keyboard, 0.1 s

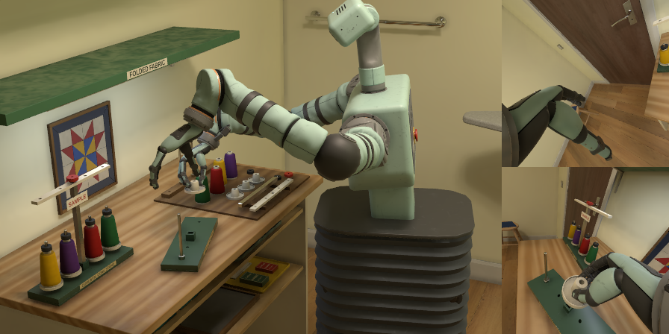R -178 762 1961, 10 87 -49, -98 1 -19, 17, tips 13 25 104, 18 55 105, 3 54 106. L -171 554 1463, 0 100 0, 84 0 55, 81, tips 13 10 103, 18 -89 104, 3 -90 105. Base. Camera 948, -1 34 94, 100 3 0

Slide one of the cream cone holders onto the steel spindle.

R> a6 s23 x15
